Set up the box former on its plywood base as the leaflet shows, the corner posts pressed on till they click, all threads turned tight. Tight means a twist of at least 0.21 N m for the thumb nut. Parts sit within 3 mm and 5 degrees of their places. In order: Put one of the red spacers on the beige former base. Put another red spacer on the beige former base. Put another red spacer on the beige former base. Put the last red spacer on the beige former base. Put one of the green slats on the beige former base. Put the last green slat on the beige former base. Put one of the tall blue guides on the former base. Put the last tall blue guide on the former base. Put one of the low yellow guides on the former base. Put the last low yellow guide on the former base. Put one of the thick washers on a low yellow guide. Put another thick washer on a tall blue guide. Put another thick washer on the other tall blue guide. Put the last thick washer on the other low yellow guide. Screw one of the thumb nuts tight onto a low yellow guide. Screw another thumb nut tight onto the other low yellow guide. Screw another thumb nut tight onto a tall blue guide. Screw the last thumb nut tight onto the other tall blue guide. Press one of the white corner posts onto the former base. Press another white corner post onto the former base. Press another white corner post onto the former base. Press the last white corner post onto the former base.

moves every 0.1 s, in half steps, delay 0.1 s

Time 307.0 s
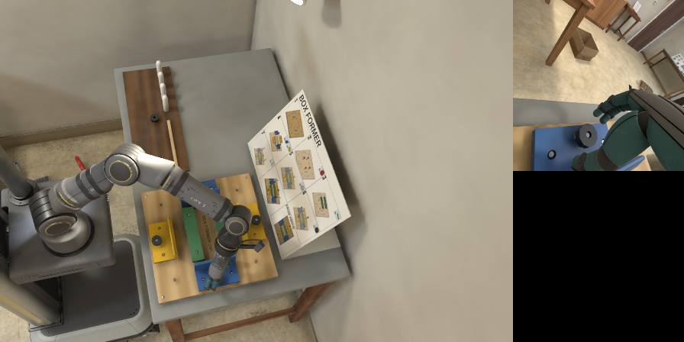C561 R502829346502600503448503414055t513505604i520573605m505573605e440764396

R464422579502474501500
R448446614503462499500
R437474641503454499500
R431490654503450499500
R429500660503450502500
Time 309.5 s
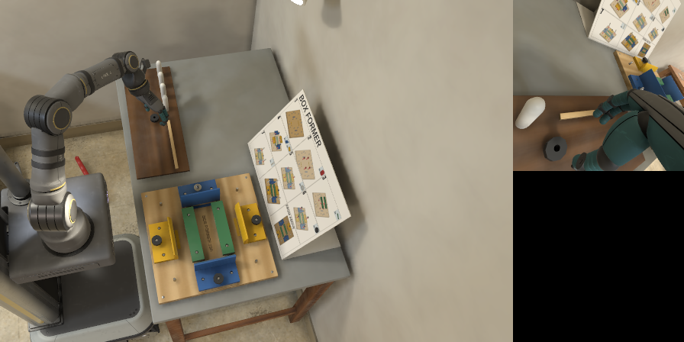C561 R444829479491599506580511441054t513506604i520573605m505573605e393754422

hold
hold
R500502500
hold
hold
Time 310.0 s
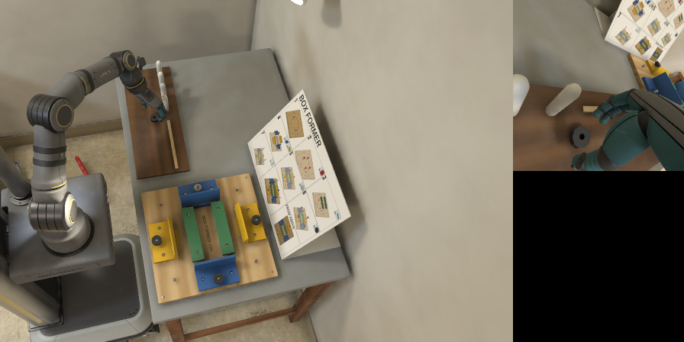C561 R442833484490599507583512446054t513506604i520573605m505573605e393757425

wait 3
R504498498
hold
hold
R501498498
hold
hold
R501516498t500506500i500495500m500494500
R501532498t500512500i500489500m500489500
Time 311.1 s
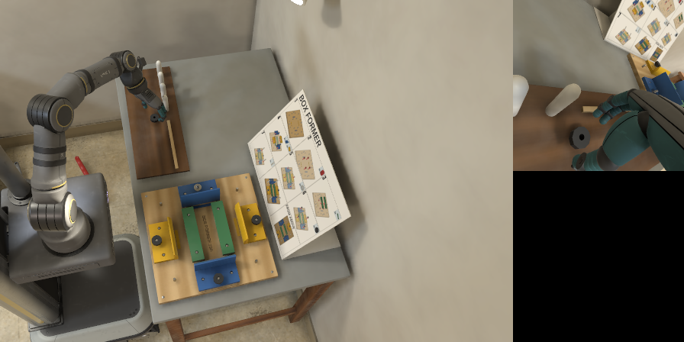C561 R442833484490599507583512446053t513506604i520572605m505572605e393757425

R501542498t500512500i500489500m500488500
R501542498t500511500i500488500m500488500
R501528498t500508500i500494500m500495500
Rt500503500i500495500m500496500
hold
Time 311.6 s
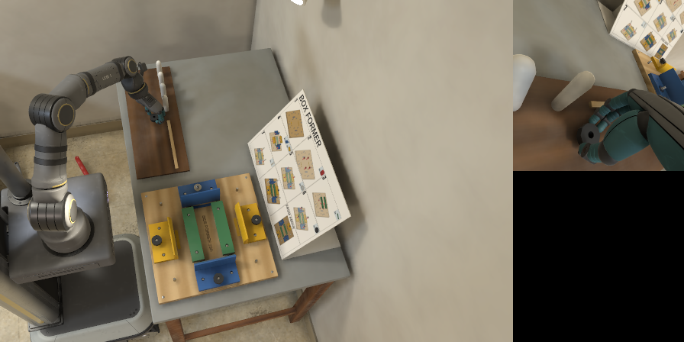C561 R442840484490599507583512446025t513520605i520558606m505558606e393759427

Rt500505499i500496499m500496499
R501502498t501513497i499493498m500494498
Rt502519494i499491497m500491496
Rm500492497
Rt502518495i499490498m500491497
hold
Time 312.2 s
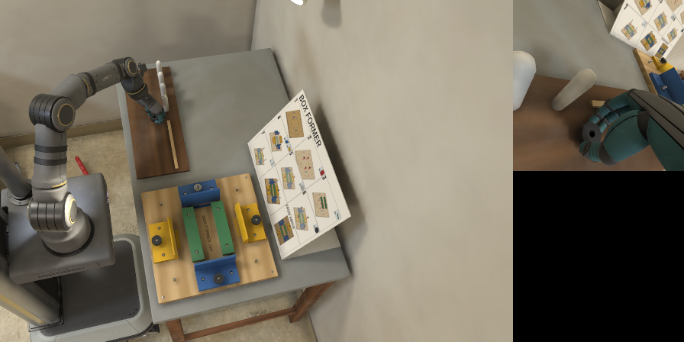C561 R442840484490599507583512446022t513522604i520556605m505556605e393759427

hold
R502476497500498500500t502515496i498491497m500492497
R503452495500492500500t501512497i498493498m500494498
R511440483500476500500t501510498i499494498m500495498
R520442470500456500500t501509498
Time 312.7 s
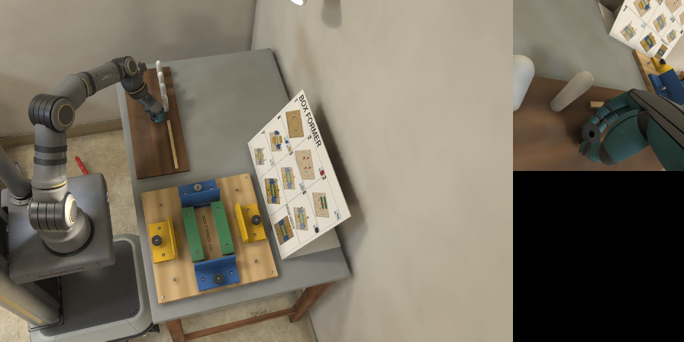C561 R442838484490599507584512447022t513521604i520556605m505555605e393758426

R530454455500436500500t501509498m500496498
R536462447500422500500i499495499m500496499
R537470441500412500500t502510498
R538474439500408500500t502511498i499494499m500495499
R541478436500406500500
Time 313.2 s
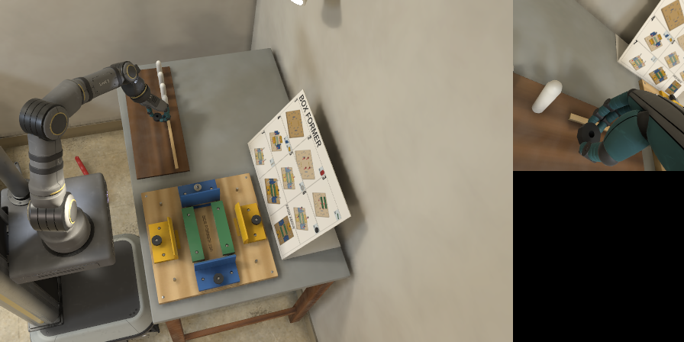C561 R447829476488599502598512483023t513521604i521556605m506556605e394747413

R539480437500406500500t501510498
R537484441500412500500t501508498i499495498m499496498
R534486446501420498500t501506499i499496499m499497499
R529488452501430498500t501505499m500498499
R527488456501436498500t501507498
